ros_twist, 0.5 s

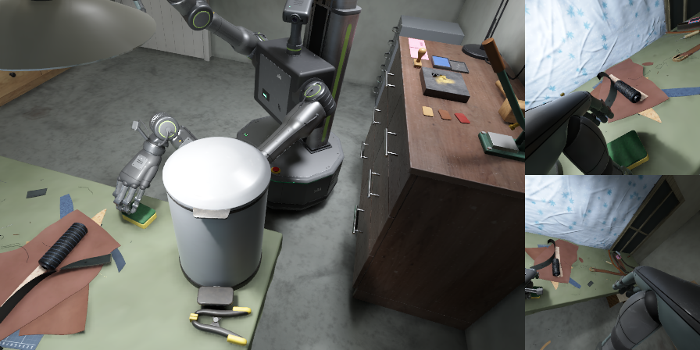R 708 21 530, 0 0 -100, 100 0 0, 114, tips 18 -13 147, 25 124 148, 5 125 149, -15 125 145, -33 123 122. L 824 319 105, 13 -10 -99, -82 -57 -5, 96, tips 18 1 148, 25 -113 149, 5 -113 149, -15 -113 145, -32 -113 128. Camera 846 1104 856, -39 -63 -68, -88 48 6

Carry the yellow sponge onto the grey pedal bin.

right_twist: {linear: {x: 0.000, y: 0.000, z: 0.000}, angular: {x: 0.00, y: 0.00, z: 0.00}}
right_gripper: {position: 0.114}
right_thumb: {thumb_x: 0.000, thumb_y: 0.000, thumb_z: 0.000}
right_index: {index_x: 0.000, index_y: 0.000, index_z: 0.000}
right_middle: {middle_x: 0.000, middle_y: 0.000, middle_z: 0.000}
right_ring: {ring_x: 0.000, ring_y: 0.000, ring_z: 0.000}
right_little: {little_x: 0.000, little_y: 0.000, little_z: 0.000}
left_twist: {linear: {x: 0.010, y: 0.006, z: -0.066}, angular: {x: 0.00, y: 0.00, z: -0.02}}
left_gripper: {position: 0.096}
left_thumb: {thumb_x: 0.000, thumb_y: 0.000, thumb_z: 0.000}
left_index: {index_x: 0.000, index_y: 0.000, index_z: 0.000}
left_middle: {middle_x: 0.000, middle_y: 0.000, middle_z: 0.000}
left_ring: {ring_x: 0.000, ring_y: 0.000, ring_z: 0.000}
left_little: {little_x: 0.000, little_y: 0.000, little_z: 0.000}
